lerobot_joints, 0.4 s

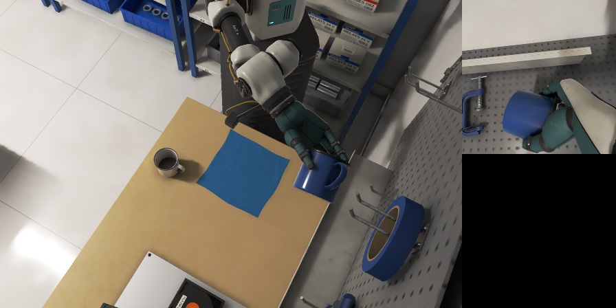R joints 94 -1 65 23 -86 -153, 712 -175 760, 97 6 25, 17 59 -79, 74, tips 14 3 125, 21 92 126, 4 92 125, -12 92 121, -27 90 109. Torso joints 448. Camera 962 -423 1543, -39 11 -92, 28 96 0
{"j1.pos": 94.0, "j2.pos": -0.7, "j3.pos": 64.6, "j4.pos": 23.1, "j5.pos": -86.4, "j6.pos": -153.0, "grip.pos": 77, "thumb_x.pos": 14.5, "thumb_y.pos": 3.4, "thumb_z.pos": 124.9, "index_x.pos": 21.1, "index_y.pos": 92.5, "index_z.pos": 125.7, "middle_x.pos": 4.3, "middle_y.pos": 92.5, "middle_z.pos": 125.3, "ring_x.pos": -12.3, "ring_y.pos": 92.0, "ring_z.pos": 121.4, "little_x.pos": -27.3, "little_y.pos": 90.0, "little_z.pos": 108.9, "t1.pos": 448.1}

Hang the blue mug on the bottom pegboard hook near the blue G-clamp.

{"j1.pos": 97.1, "j2.pos": -2.0, "j3.pos": 58.3, "j4.pos": 21.7, "j5.pos": -83.0, "j6.pos": -153.8, "grip.pos": 62, "thumb_x.pos": 13.6, "thumb_y.pos": 37.4, "thumb_z.pos": 121.0, "index_x.pos": 20.6, "index_y.pos": 72.0, "index_z.pos": 125.6, "middle_x.pos": 3.8, "middle_y.pos": 82.3, "middle_z.pos": 125.2, "ring_x.pos": -12.5, "ring_y.pos": 86.3, "ring_z.pos": 121.6, "little_x.pos": -27.3, "little_y.pos": 90.0, "little_z.pos": 109.2, "t1.pos": 448.1}
